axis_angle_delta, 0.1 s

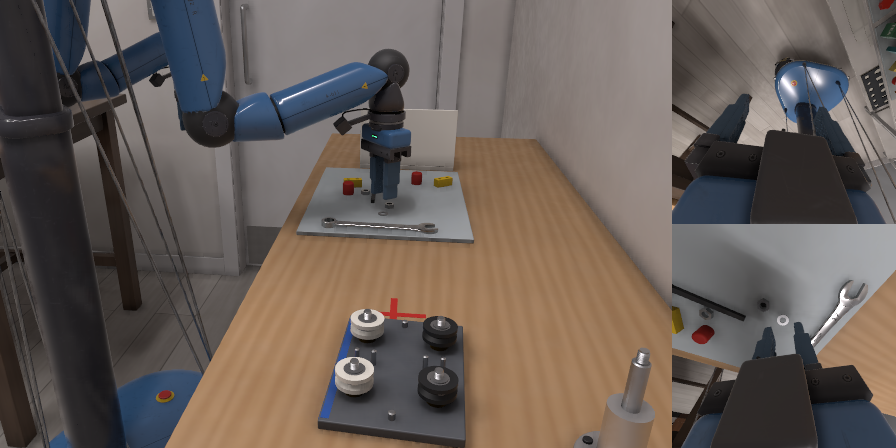R 418 -329 60, 0 0 -100, -8 -100 0, 29. L 277 250 87, 0 0 -100, 0 -100 0, 94. Base. Camera -268 -1132 427, 54 75 -38, 81 -58 0

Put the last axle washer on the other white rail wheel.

right position: 0.1 0.2 -0.5; rotation: 0.63 -0.77 0.08 0.4
left position: 0.0 0.0 0.0
base: 0.0 0.0 0.0
